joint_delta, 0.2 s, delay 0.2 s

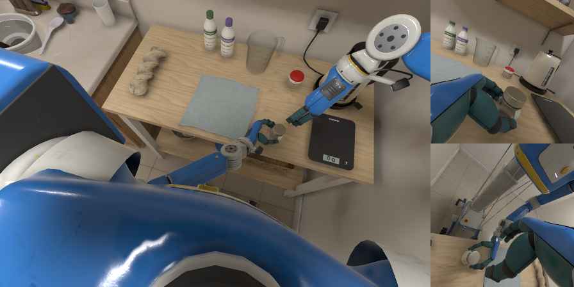R joints 65 61 -69 110 110 -74 -96, 448 -119 252, 24 7 -97, -85 50 -17, 69, tips 15 5 124, 21 88 125, 4 89 125. L joints -6 4 -41 85 -62 -15 139, 470 -88 40, 38 -82 -42, -91 -41 -3, 46, tips 14 -13 124, 20 -75 126, 4 -74 125. Torso joints 764. Base. Camera 106 19 708, 34 13 -93, 36 -93 0

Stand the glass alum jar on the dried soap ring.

R500500500501499501501501t500499500 L500504498504505498497485t504456486i500530490m501516495 B500500500
